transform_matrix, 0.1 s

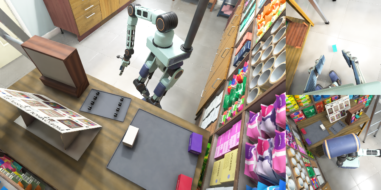R 216 -358 491, 30 -17 -94, -48 -88 0, 70. Base. Camera 669 684 1656, -35 -46 -82, -85 52 7
matrix: 0.823 -0.482 0.300 0.216 -0.453 -0.876 -0.166 -0.358 0.342 0.000 -0.940 0.491; gripper: 0.070
base: 0.000 0.000 0.000

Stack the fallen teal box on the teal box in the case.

matrix: 0.823 -0.482 0.300 0.216 -0.453 -0.876 -0.165 -0.358 0.342 0.000 -0.940 0.479
